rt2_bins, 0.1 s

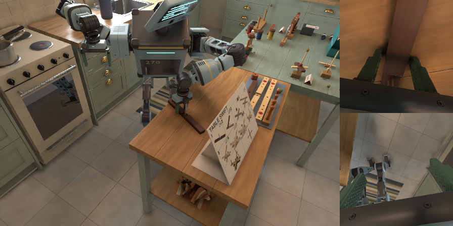R 386 -332 1066, 0 0 -100, 0 -100 0, 110. L 453 113 795, 1 0 -100, -50 87 -1, 49. Base. Camera 1442 -34 1661, -74 6 -67, 6 100 3

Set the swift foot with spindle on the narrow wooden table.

0 128 128 128 128 128 128 0 128 128 128 128 128 128 134 128 128 128
